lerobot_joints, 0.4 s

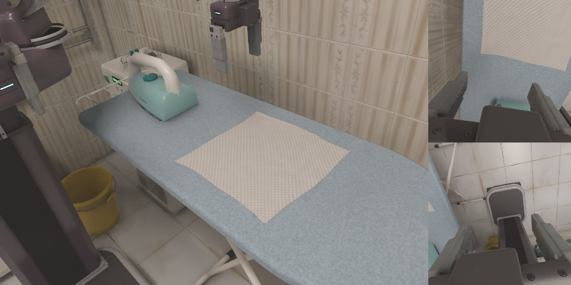R joints -37 23 -2 116 0 43 37, 346 27 1134, 0 0 -100, 0 -100 0, 94. L joints 48 30 17 97 0 37 -48, 328 496 1049, 0 0 -100, 0 -100 0, 94. Torso joints 822. Camera 829 1 1336, -64 50 -59, 68 73 -11
{"right_j1.pos": -36.6, "right_j2.pos": 22.8, "right_j3.pos": -2.4, "right_j4.pos": 116.2, "right_j5.pos": 0.1, "right_j6.pos": 43.5, "right_j7.pos": 36.5, "right_grip.pos": 100, "left_j1.pos": 48.5, "left_j2.pos": 30.1, "left_j3.pos": 16.5, "left_j4.pos": 96.5, "left_j5.pos": -0.1, "left_j6.pos": 36.9, "left_j7.pos": -48.4, "left_grip.pos": 100, "t1.pos": 822.3}

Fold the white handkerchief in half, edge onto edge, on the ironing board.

{"right_j1.pos": -36.5, "right_j2.pos": 22.9, "right_j3.pos": -2.4, "right_j4.pos": 116.0, "right_j5.pos": -0.1, "right_j6.pos": 43.6, "right_j7.pos": 36.6, "right_grip.pos": 100, "left_j1.pos": 48.6, "left_j2.pos": 31.7, "left_j3.pos": 16.8, "left_j4.pos": 95.4, "left_j5.pos": 0.1, "left_j6.pos": 36.3, "left_j7.pos": -48.7, "left_grip.pos": 66, "t1.pos": 822.3}
